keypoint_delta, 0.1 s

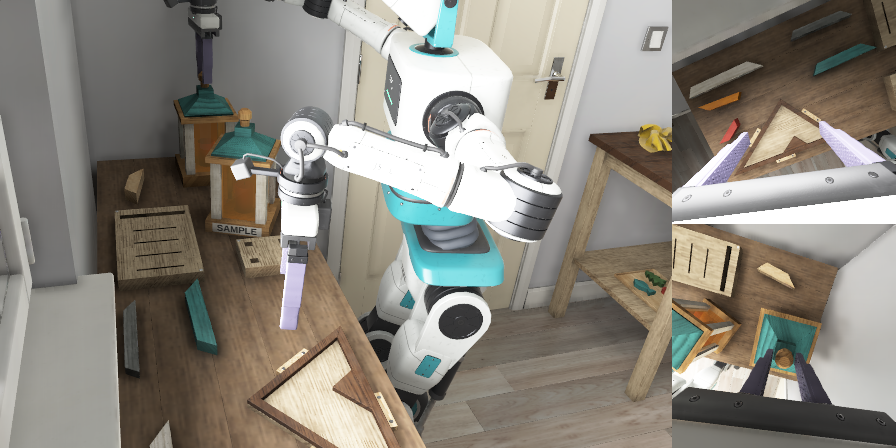R -306 531 1671, 0 100 0, -43 0 90, 40. L -27 581 800, -6 100 0, -7 0 100, 128. Base. Camera 816, 4 49 87, 100 -8 0

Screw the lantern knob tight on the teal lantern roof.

R500500500522500517478500483 L500500500 B500500500
